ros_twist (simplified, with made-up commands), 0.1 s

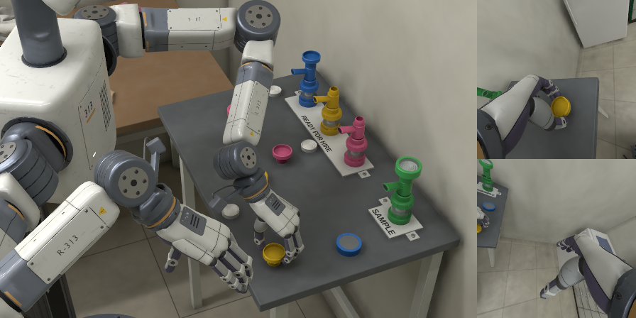R 400 -330 319, 0 0 -100, 100 0 0, 96, tips 15 -12 123, 21 106 124, 4 106 125, -13 107 122, -28 104 102. L 484 -30 39, 0 0 -100, -92 39 0, 44, tips 15 -13 125, 23 -74 126, 7 -71 126, -10 -41 66, -21 -39 59. Base. Camera 561 -1046 1186, -11 74 -66, 99 14 -1

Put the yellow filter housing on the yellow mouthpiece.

right_twist: {linear: {x: 0.000, y: 0.000, z: 0.000}, angular: {x: 0.00, y: 0.00, z: 0.00}}
right_gripper: {position: 0.096}
right_thumb: {thumb_x: 0.000, thumb_y: 0.000, thumb_z: 0.000}
right_index: {index_x: 0.000, index_y: 0.000, index_z: 0.000}
right_middle: {middle_x: 0.000, middle_y: 0.000, middle_z: 0.000}
right_ring: {ring_x: 0.000, ring_y: 0.000, ring_z: 0.000}
right_little: {little_x: 0.000, little_y: 0.000, little_z: 0.000}
left_twist: {linear: {x: 0.025, y: 0.131, z: 0.129}, angular: {x: 0.00, y: 0.00, z: 0.04}}
left_gripper: {position: 0.042}
left_thumb: {thumb_x: 0.000, thumb_y: 0.000, thumb_z: 0.000}
left_index: {index_x: 0.000, index_y: 0.019, index_z: 0.004}
left_middle: {middle_x: 0.000, middle_y: 0.000, middle_z: 0.000}
left_ring: {ring_x: 0.000, ring_y: 0.000, ring_z: 0.000}
left_little: {little_x: 0.000, little_y: 0.000, little_z: 0.000}
cmd_vel: {linear: {x: 0.000, y: 0.000}, angular: {z: 0.00}}
